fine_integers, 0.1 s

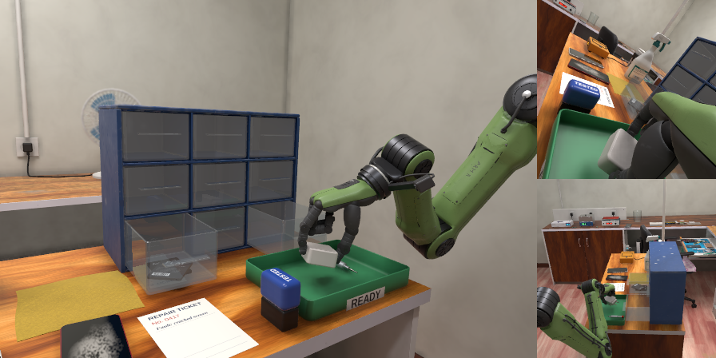R 518 -301 66, 25 -9 -97, 85 -46 26, 29, tips 15 17 125, 15 76 125, 6 45 63, -10 43 55. Camera 932 127 280, -57 -81 -16, -82 57 4
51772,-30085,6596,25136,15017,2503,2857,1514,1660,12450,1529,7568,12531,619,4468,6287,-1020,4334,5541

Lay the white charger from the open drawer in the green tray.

51759,-30122,5667,25258,15209,1958,1329,1713,4160,11940,1787,5225,11940,620,4423,6312,-1018,4337,5534
